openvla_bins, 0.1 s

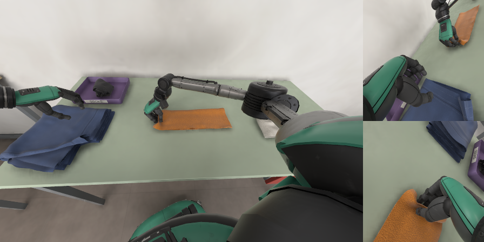R -123 -1 620, 18 63 76, -98 17 8, 4, tips 14 31 126, 22 50 126, 3 49 127, -13 48 122, -28 49 109. L -407 -37 457, 16 46 88, -65 72 -26, 42, tips 15 -18 124, 21 -75 125, 4 -76 125, -13 -75 122, -28 -78 109. Base. Head -26 43. Camera 1292, 5 -65 -76

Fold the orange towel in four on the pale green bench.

128 128 128 128 128 128 0 128 128 128 128 128 128 128 128 128 128 128 128 128 128 128 128 128 128 128 128 128 112 128 128 128 128 128 128 128 128 128 128 128 128 128 128 128 128 128 128 128 128
